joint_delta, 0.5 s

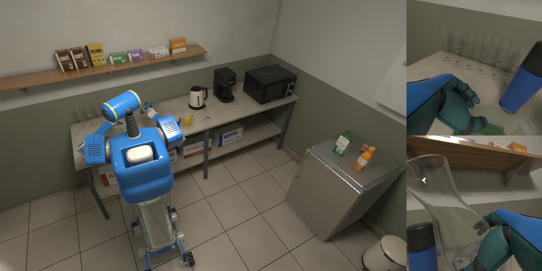R joints 30 23 -17 90 -5 -40 86, 765 -158 236, 67 50 -55, 73 -58 37, 93, tips 14 -9 123, 21 101 125, 3 97 127. L joints 47 31 -45 80 23 -59 116, 741 75 144, 38 -61 -69, -70 -68 22, 28, tips 15 -25 124, 21 -68 125, 4 -69 125. Torso joints 733. Base. Camera -1048 28 1433, 69 -30 -66, -39 -92 1

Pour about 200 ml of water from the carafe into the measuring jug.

R496503493508465503487485t501519502i500482503m501482499 L498502500505499498501490t500495500i500505500m500506501
